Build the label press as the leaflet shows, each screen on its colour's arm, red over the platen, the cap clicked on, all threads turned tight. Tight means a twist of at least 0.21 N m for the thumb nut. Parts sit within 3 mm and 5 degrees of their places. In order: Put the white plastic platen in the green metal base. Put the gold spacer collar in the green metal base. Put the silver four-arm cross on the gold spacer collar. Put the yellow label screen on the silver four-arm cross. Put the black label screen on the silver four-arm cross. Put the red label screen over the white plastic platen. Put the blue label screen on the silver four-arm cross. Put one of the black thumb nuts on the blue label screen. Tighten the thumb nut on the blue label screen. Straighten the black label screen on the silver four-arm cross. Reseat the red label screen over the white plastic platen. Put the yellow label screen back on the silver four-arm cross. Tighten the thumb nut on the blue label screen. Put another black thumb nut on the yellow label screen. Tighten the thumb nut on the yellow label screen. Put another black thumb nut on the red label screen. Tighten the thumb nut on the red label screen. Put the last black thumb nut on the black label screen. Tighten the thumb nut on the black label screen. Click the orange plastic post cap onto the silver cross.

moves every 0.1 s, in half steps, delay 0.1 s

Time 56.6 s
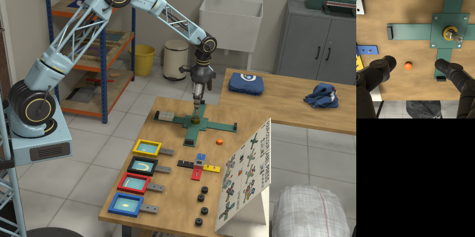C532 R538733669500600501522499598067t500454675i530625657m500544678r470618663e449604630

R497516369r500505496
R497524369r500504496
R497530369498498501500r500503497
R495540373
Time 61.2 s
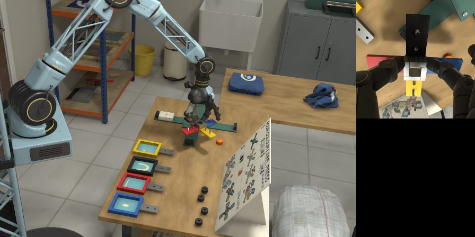C532 R538748656500600500581500558035t500470675i530594676m500528677r470597676e449608636

R504472610500560497500
R502474611500558497500
R502474614500554500500e479538568
R505480611500548500500
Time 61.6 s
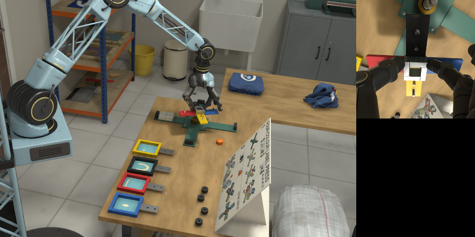C532 R539743680500600499598500518035t500470675i530594676m500528677r470597676e444614650

R504490604502542499500
R503508584502532499500
R502522564502522499500
R503532534
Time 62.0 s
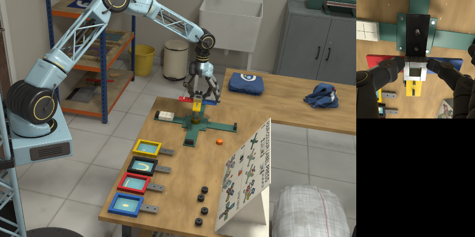C532 R539741701500600499599500487035t500470675i530594676m500528677r470597676e442623662

R500530516500502500500
R500518500
hold
hold
